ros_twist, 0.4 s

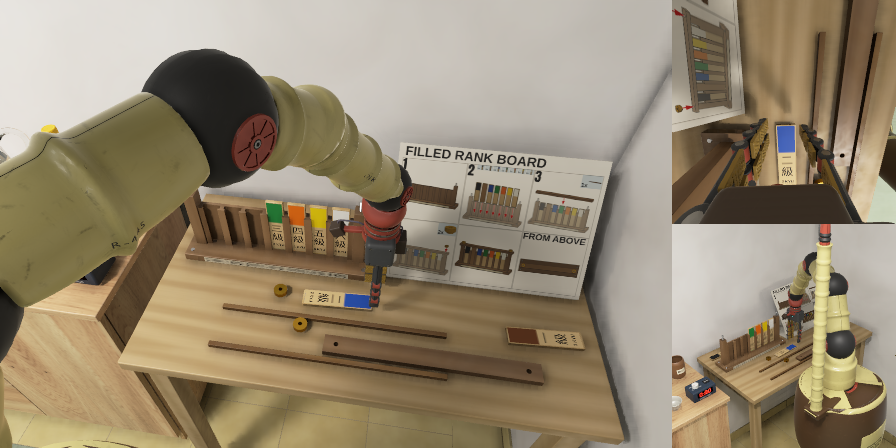R 591 -311 839, 0 0 -100, -100 -5 0, 50. Base. Camera 21 -310 1605, 69 10 -72, 15 -99 0

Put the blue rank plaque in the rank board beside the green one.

twist: {linear: {x: -0.007, y: 0.001, z: -0.049}, angular: {x: 0.00, y: 0.00, z: 0.00}}
gripper: {position: 0.050}
cmd_vel: {linear: {x: 0.000, y: 0.000}, angular: {z: 0.000}}
